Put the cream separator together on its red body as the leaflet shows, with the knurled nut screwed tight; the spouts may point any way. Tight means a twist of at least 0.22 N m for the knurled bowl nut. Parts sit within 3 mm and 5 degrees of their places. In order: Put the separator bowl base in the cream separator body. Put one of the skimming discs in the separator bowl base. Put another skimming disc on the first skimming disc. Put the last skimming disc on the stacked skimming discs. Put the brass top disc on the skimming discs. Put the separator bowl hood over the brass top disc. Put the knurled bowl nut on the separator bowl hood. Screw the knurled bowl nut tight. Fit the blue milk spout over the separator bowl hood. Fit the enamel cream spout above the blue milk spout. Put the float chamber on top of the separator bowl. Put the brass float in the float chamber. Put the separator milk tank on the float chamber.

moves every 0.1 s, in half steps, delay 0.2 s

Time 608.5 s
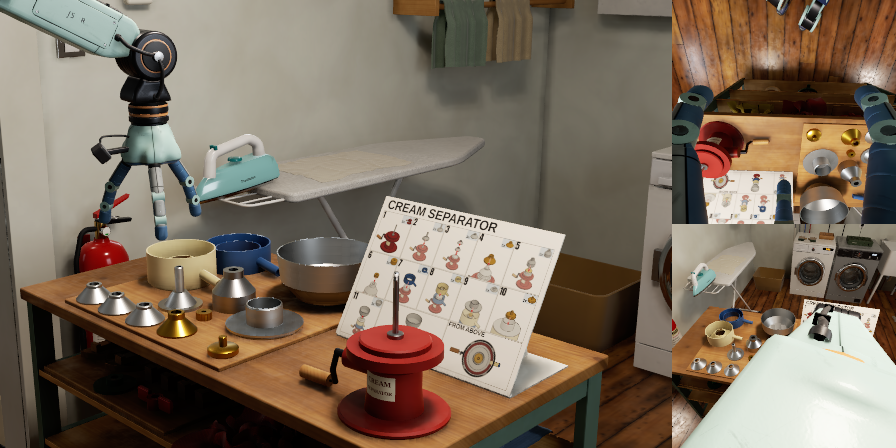C515 R429594608499600500469500595142t500418647i571541647m429541647e363499562

hold
R500492500
R502476500e500480500
R504462501500500498500e500460502
R506458503e502450502
R502470502e505454505
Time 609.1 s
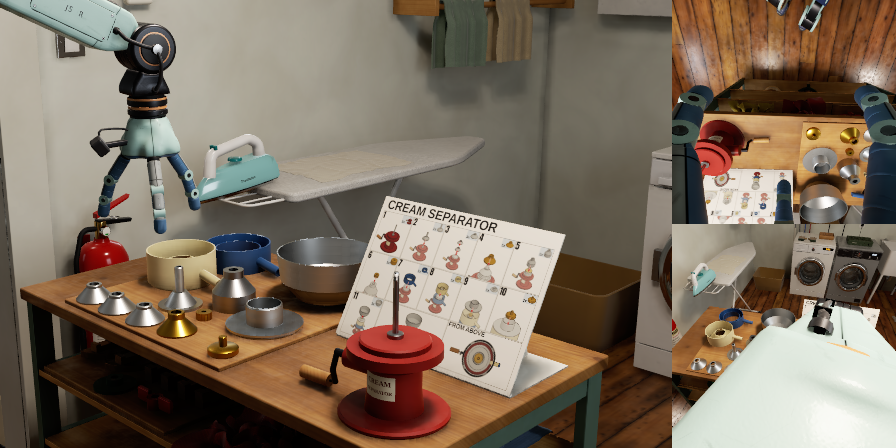C515 R428590608500600500469500595142t500418647i571541647m429541647e362498562

R496484499500500502500e505468505
R494500497
hold
hold
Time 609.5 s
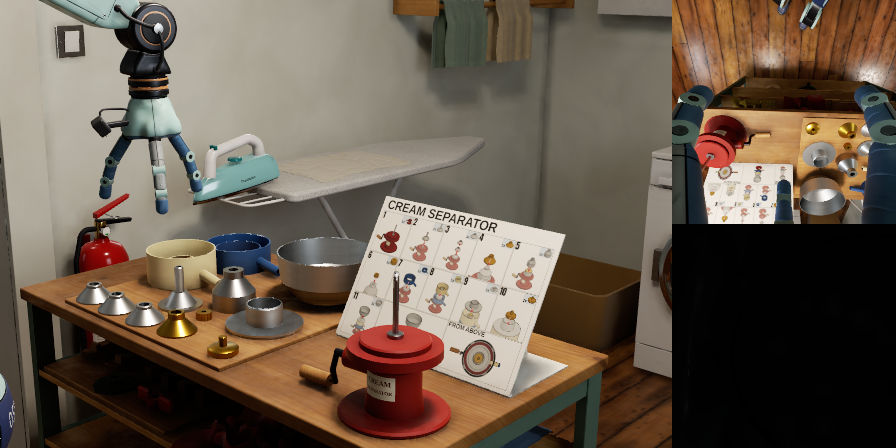C515 R429584608500600500469500595142t500418647i571541647m429541647e363488563

R500494500500500500500
hold
B501501501
B503504504
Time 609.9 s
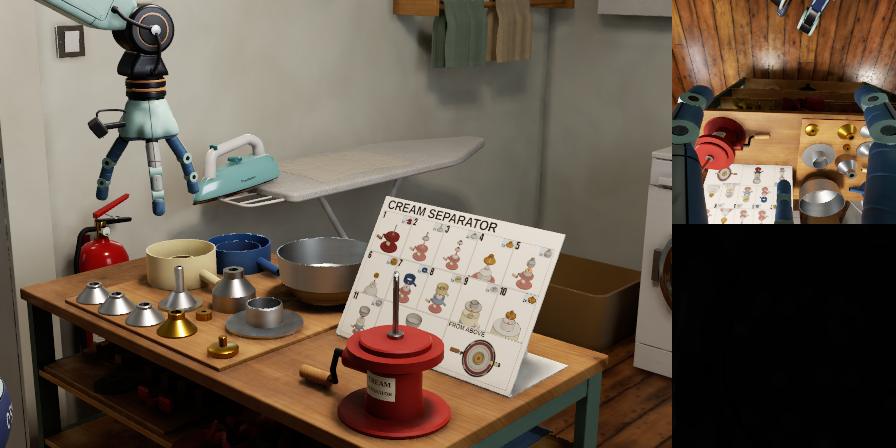C515 R428584608499600500469500595142t500418647i571541647m429541647e363489563

B505508508
B508513512
B511517516
B513521520
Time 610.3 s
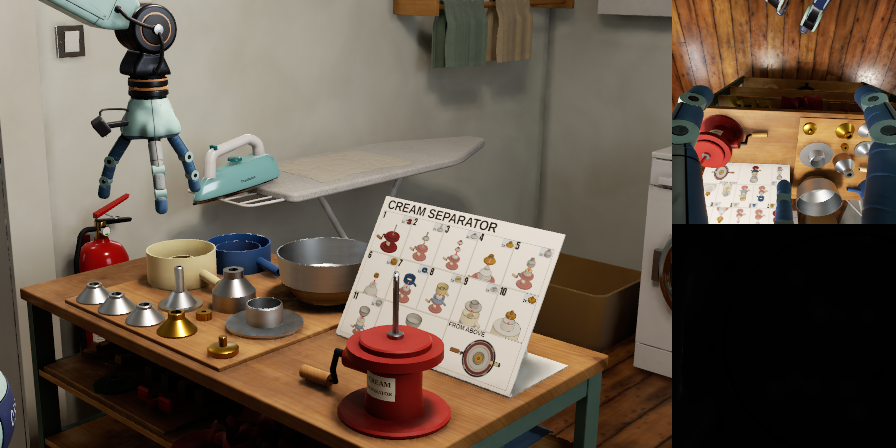C515 R428584611499600500468500595142t500418647i571541647m429541647e363489565

B515525524
B517528527
B519531529
B520533531
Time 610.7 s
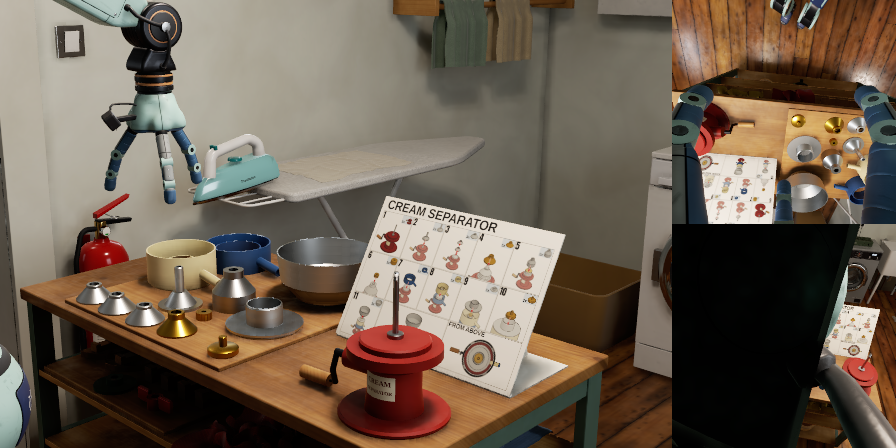C515 R428584627499600500462500592142t500418647i571541647m429541647e366489576

B521535533
B522536535
B522537536
B522538536
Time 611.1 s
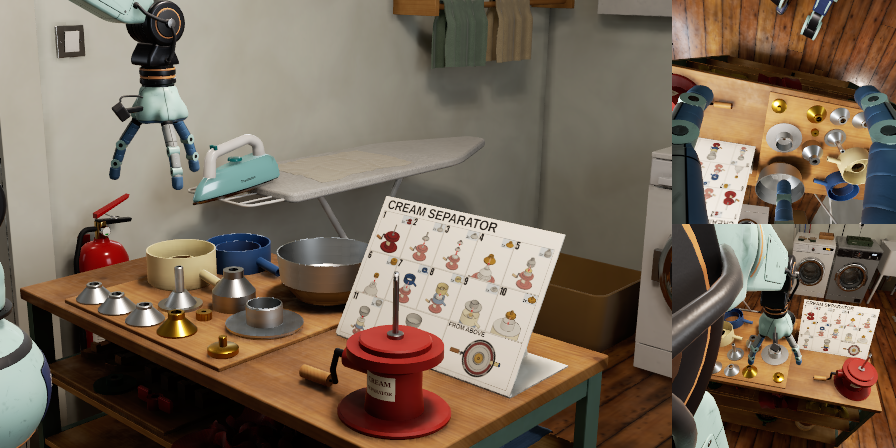C515 R424584651499600500453500588142t500418647i571541647m429541647e368489593

B522538536
B523537536
B522536535
B521534533
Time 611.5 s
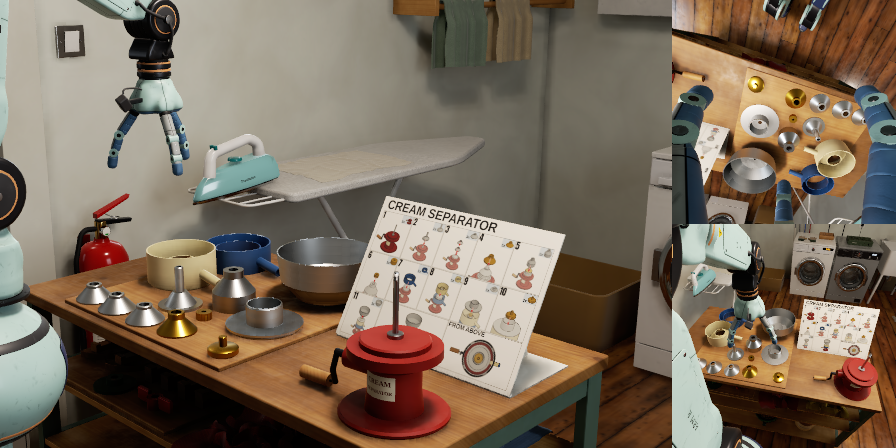C515 R418584677499600499443500582142t500418647i571541647m429541647e368489613

B519532531
B518530528
B516527525
B514523522
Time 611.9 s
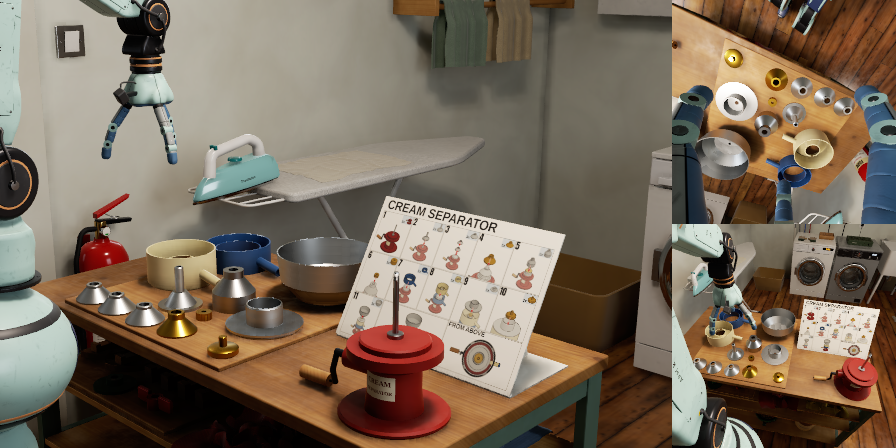C515 R409585700499600499435500576142t500418647i571541647m429541647e366489631

B512519519
B510515515
B508512511
B505507507
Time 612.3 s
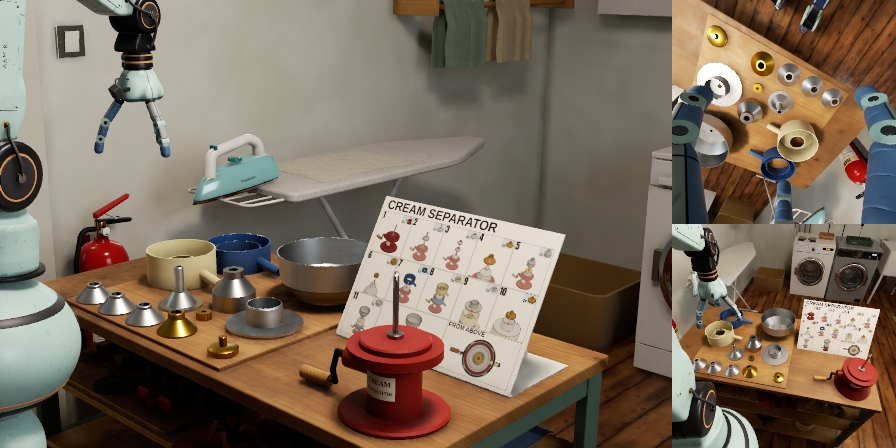C515 R403585714500600499430500572142t500418647i571541647m429541647e364489644

hold
hold
hold
hold
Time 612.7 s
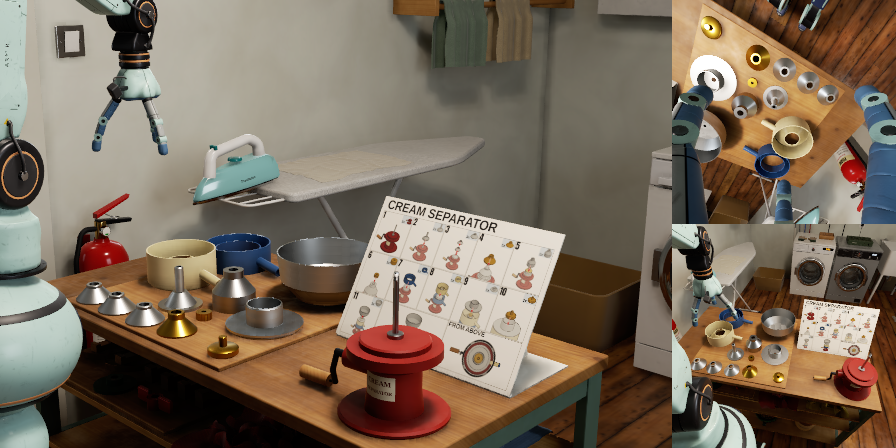C515 R401585718499600499429500571142t500418647i571541647m429541647e363489648

hold
hold
hold
R503514507t500505500i495497500m505497500
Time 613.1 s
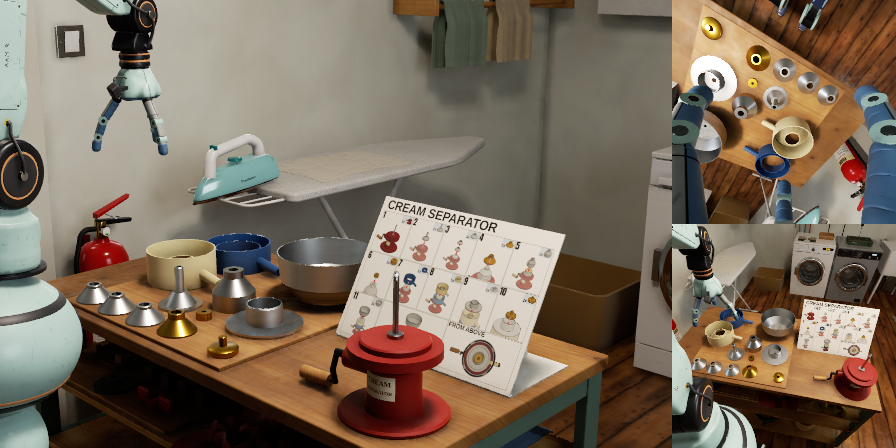C515 R401584718499600499429500571142t500418647i571541647m429541647e363489648

R508532515t500512500i490494500m510494500
R513558522i490494500m510494500
R518580527t500509499i491495499m509495499
R518590529t500506500i491495500m509495500
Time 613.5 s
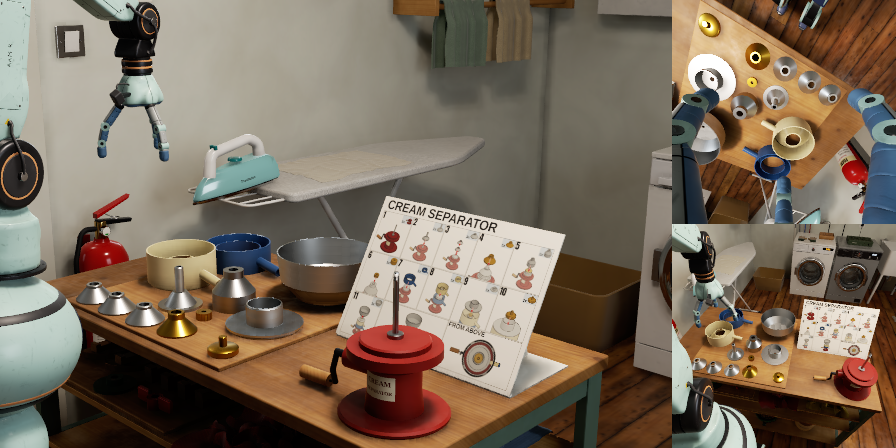C515 R402589720499600499429500571130t500426647i563536647m437536647e365489651

R518592531t500506500i490495500m510495500
R518592529502500498500t500506500i490494500m510494500
R518592529t500507500i490494500m510494500
R518592529t500507500i490494500m510494500
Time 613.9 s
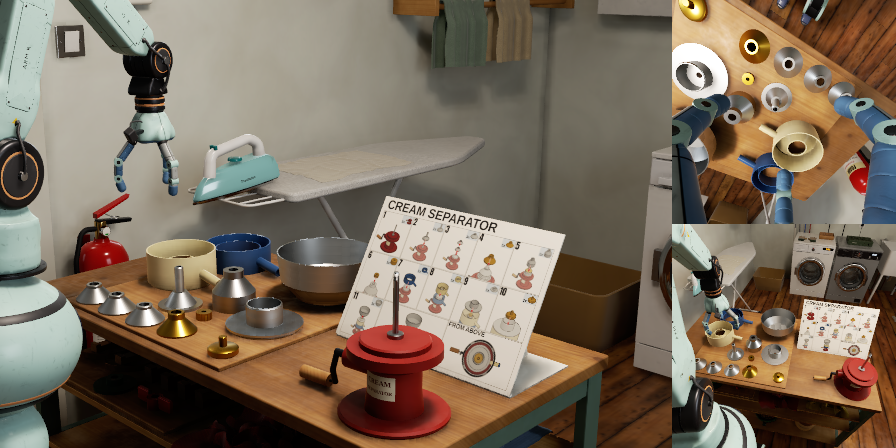C515 R406609726499600499429500571108t500435647i552530647m448530647e373493665

R518594531t500508500i490494500m510494500
R518594531t500508500i490494500m510494500
R518590529t500509500i490494500m510494500
R516580525t500509500i489494500m511494500
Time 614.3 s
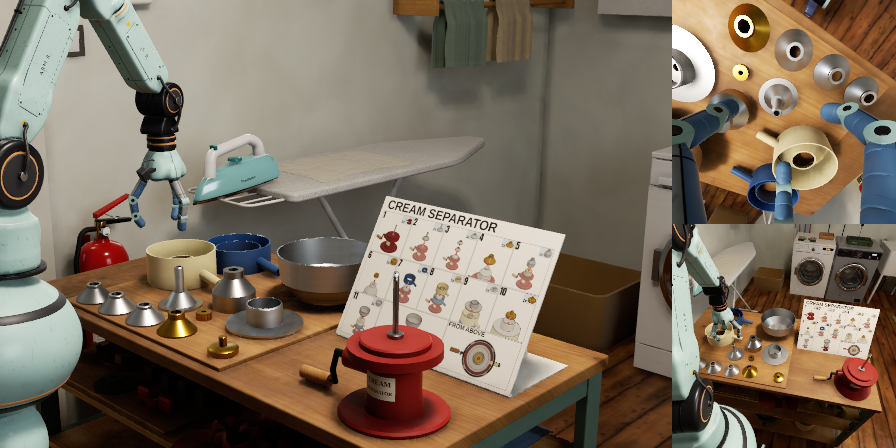C515 R410630733499600499429500571083t500444647i541523647m459523647e382501681

R513570520t500511500i495497500m505497500
R508550513t500512500i495497500m505497500
R503532507t500512500i497498500m503498500
R502516502t500503500i495497499m505497499
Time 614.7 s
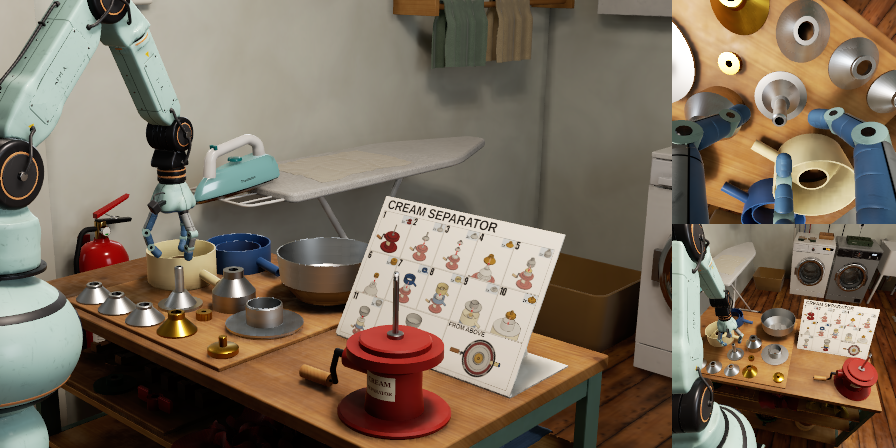C515 R413647738499600499429500571060t500456647i531518647m469518647e389512694

Rt500511497i483490494m517490494
Rt500505499i495497498m505497498
Rt500514496i488493495m512493495
R500504500t500502501i501501503m499501503
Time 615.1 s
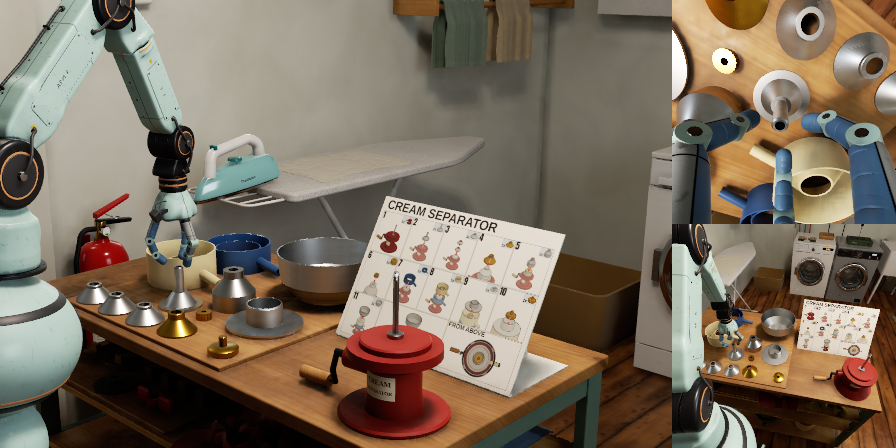C515 R414650738500600500429500571037t500468646i521512644m479512644e391515697

R502526498t500501502
R507550497t500499503i502501504m498501504
R507552497t500503501i498499501m502499501
R502538498t500505500i496498500m504498500
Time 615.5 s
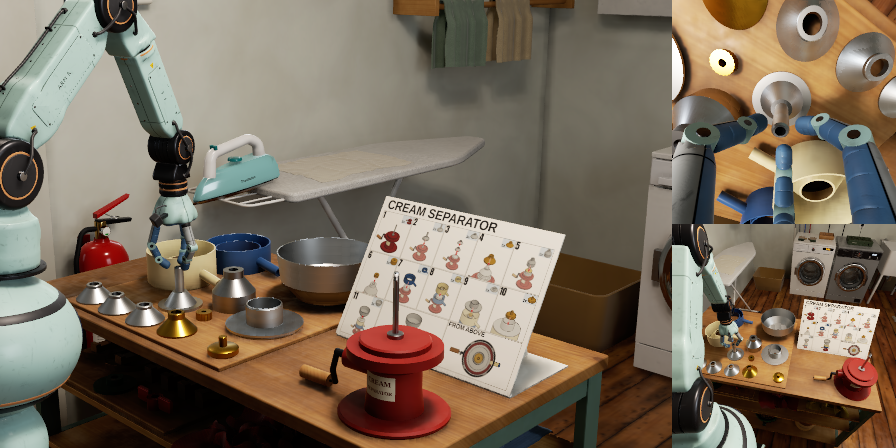C515 R414654738500600500429500571032t500472646i519511646m481511646e392516698

R500520500t500506500i495497500m505497500
Rt500505500i496497500m504497500
Rt500505500i496497500m504497500
Rt500505500i495497500m505497500
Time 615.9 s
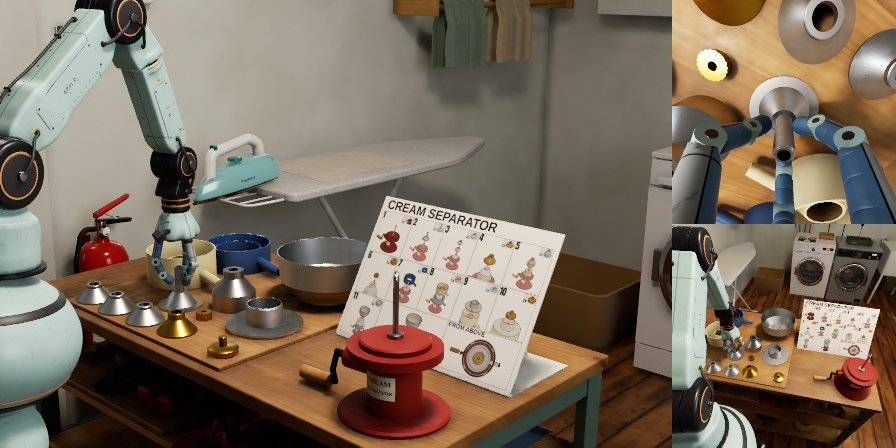C515 R415661738500600500429500571022t500478647i516509647m484509647e395522702

Rt500505500i499500500m501500500
Rt500505500i500500499m500500499
Rt500503498i493496496m507497496
Rt500506496i488493494m512493494
R498500500t500509495i484491492m516491492
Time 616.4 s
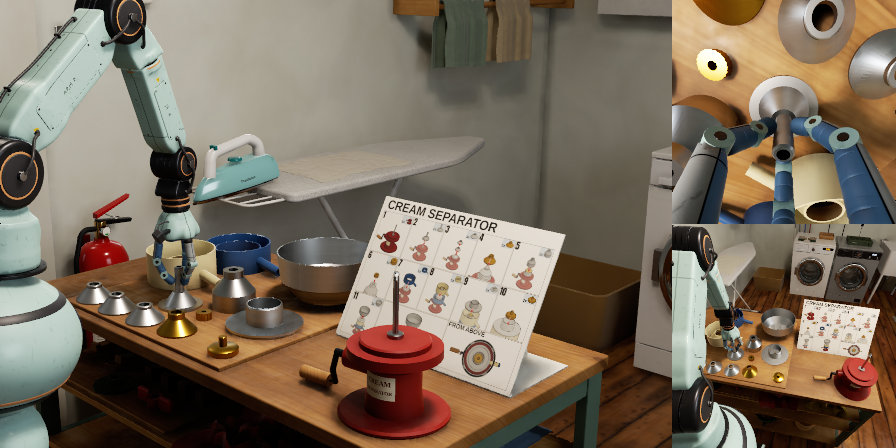C515 R415661738500600500429500571017t500484647i515508647m485508647e395522702

Ri486492493m514492493
hold
Ri487493493
R500486500
R500464500
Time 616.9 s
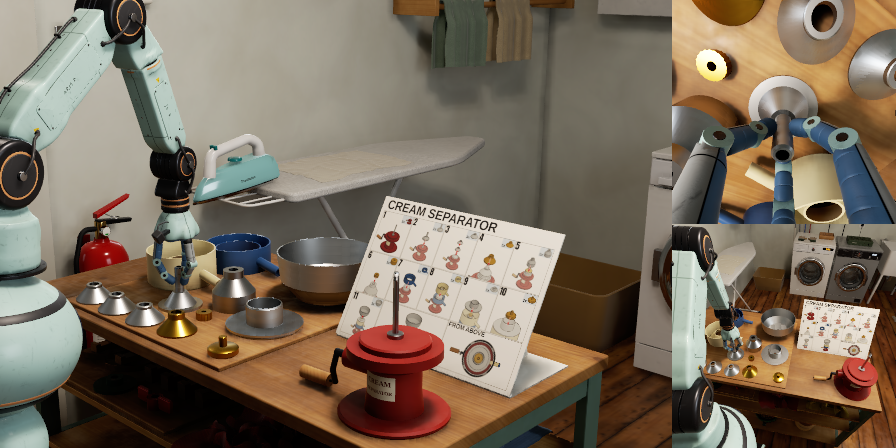C515 R415661738500600500429500571015t500483646i513507647m487507647e395522702

R505436497
R510410489
R524408473
R544426450
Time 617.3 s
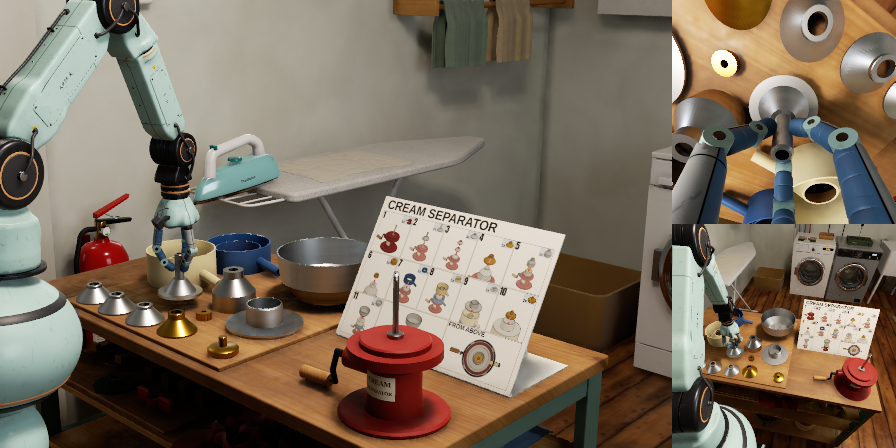C515 R415651737500600500429500571015t500483646i513507647m487507647e393517698

R560446434
R568460427
R570468424
R570470424
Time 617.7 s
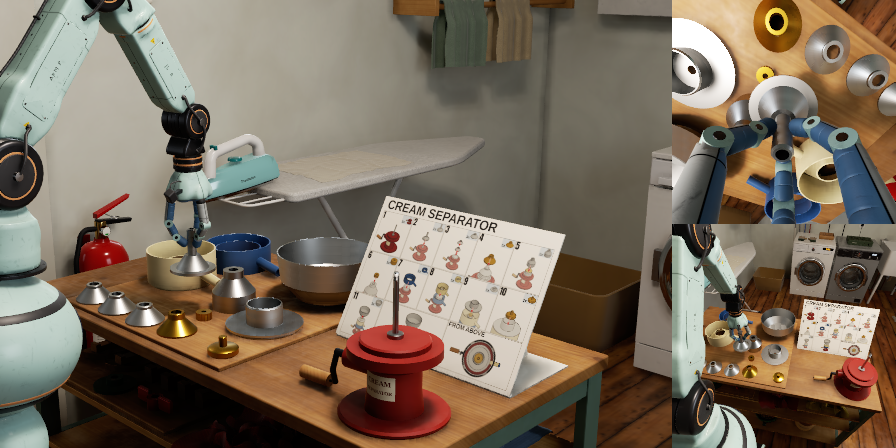C515 R425636726500600500429499571015t500483646i513507647m487507647e391506685

R570470424
R570470422
R570470424
R570470424
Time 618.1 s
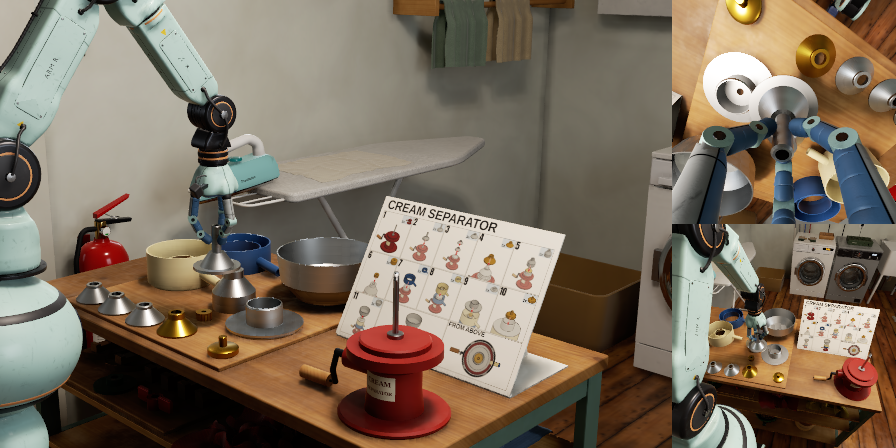C515 R440630709499600501429499571015t500483646i513507647m487507647e395503674

R570470424
R570470424
R568470423
R570468424
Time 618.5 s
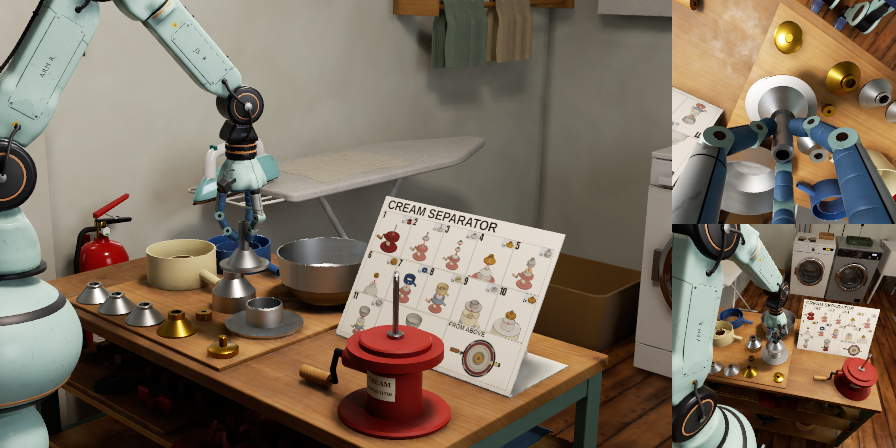C515 R456623692499600501429499571015t500483646i513507647m487507647e398501666

R570468424
R568470423
R568470423
R568470423
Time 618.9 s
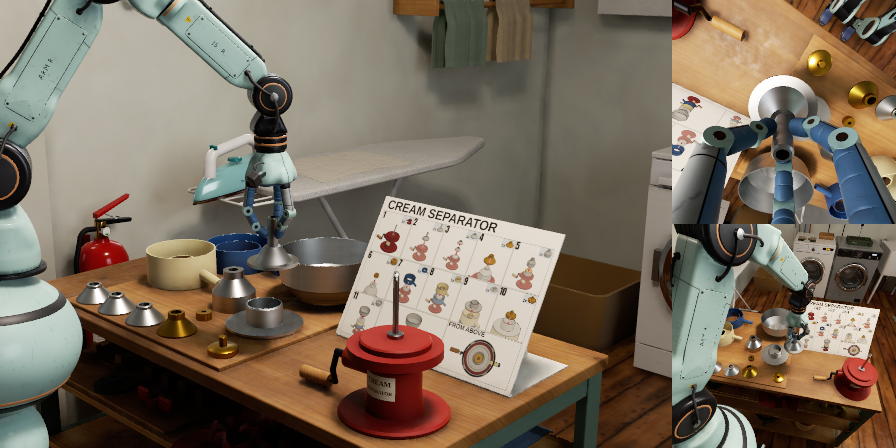C515 R471616675499600501429499571014t500483646i513507647m487507647e403502659

R568470423
R570470424
R568470425
R568470425
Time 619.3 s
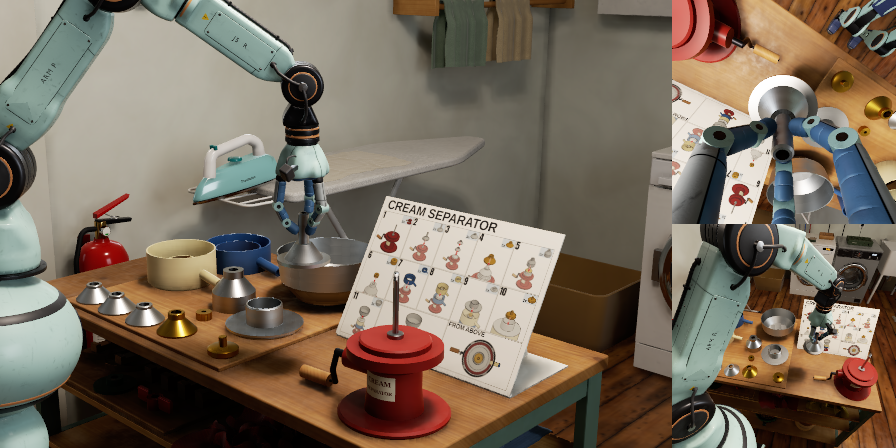C515 R486610658499600501429499571014t500483646i513507647m487507647e410505652

R568470423498500498500
R568470423t500510495i486495493m512491493
R566470427498500500500
R560474434
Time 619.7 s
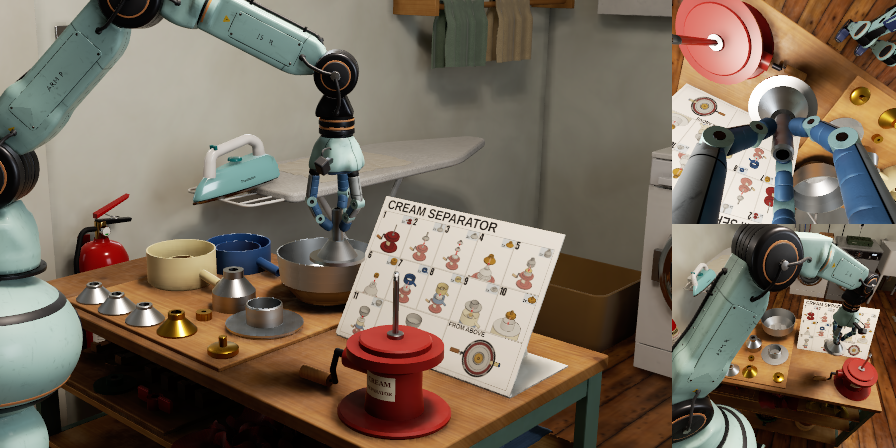C515 R501603641500600501429499571014t500483646i513507647m487507647e418511645

R549482447
R532488462
R517494482
R505496493i488493493m514493492
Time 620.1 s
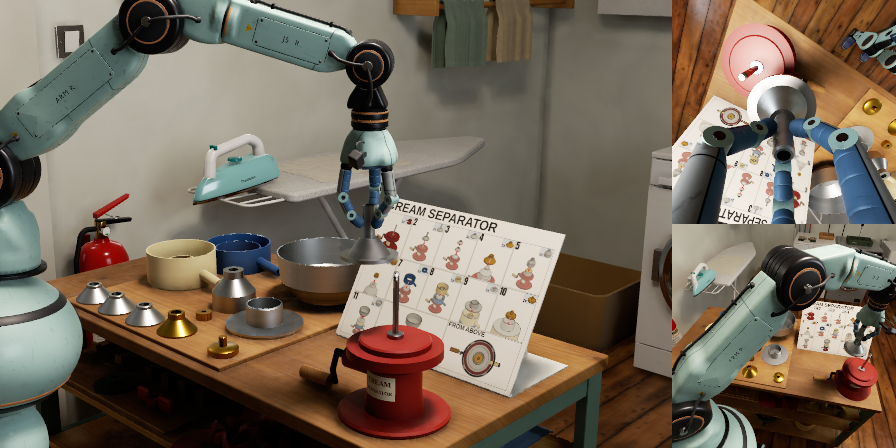C515 R513599627499600500429499570014t500484646i512508647m487506647e428521638

hold
hold
hold
R512500486
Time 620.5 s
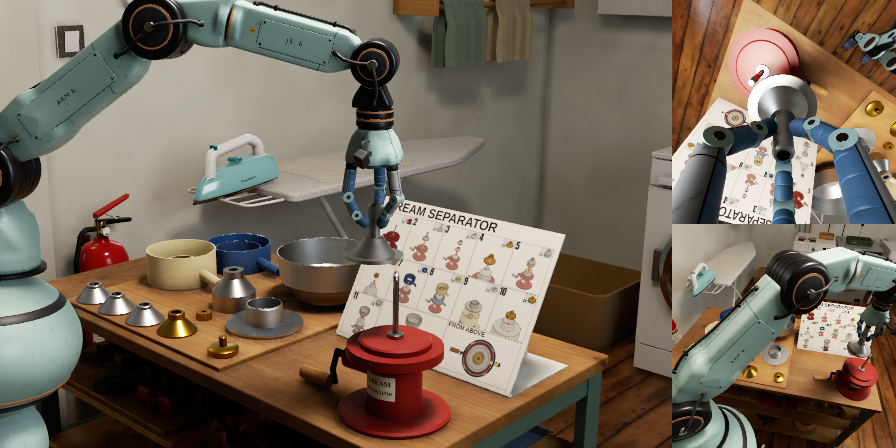C515 R514598626500600500429500571014t500484646i513507647m487507647e430523637

R523504469
R531506458502500500500
R533506456502500502500
R528504464
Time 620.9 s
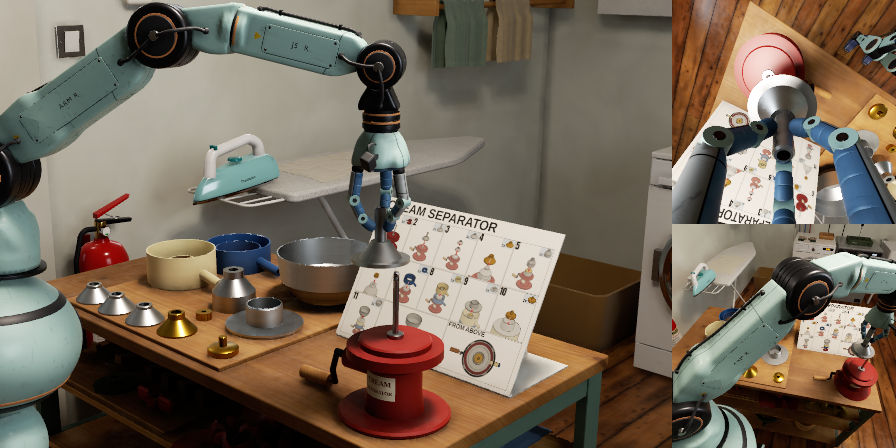C515 R518599621499600500429499570014t500484646i513507647m487507647e432526635

R518502476
R508500489
hold
R500504500
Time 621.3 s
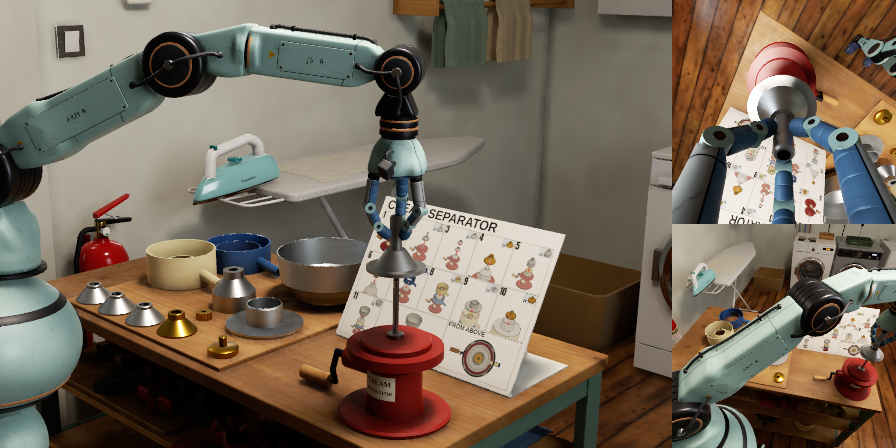C515 R523600614498600501429498571014t500484646i513507647m487507647e438537630

R500510500
R500514500
R500514500
hold
